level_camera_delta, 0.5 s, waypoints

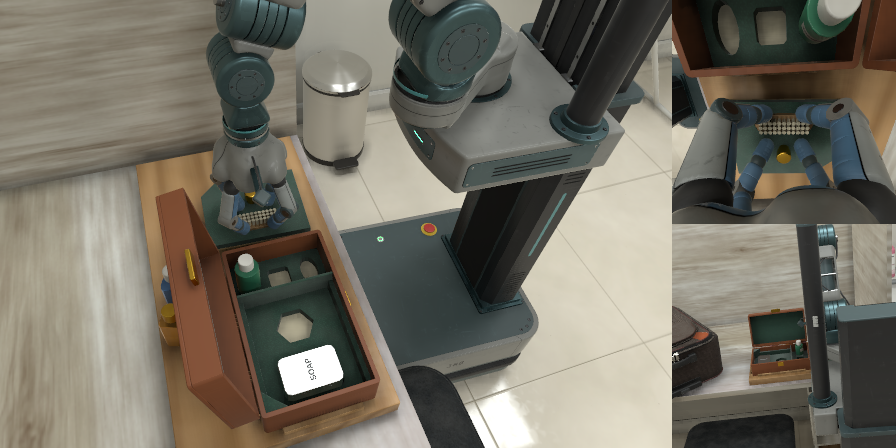R -97 628 529, 0 100 0, -87 0 49, 47, tips 0 -33 158, 33 0 158, 0 33 158, -33 0 158. Base. Camera 698, 4 78 63, 100 -5 0

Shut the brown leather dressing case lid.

R516423445501460506578t500461500i539500500m500539500r461500500 B500500500
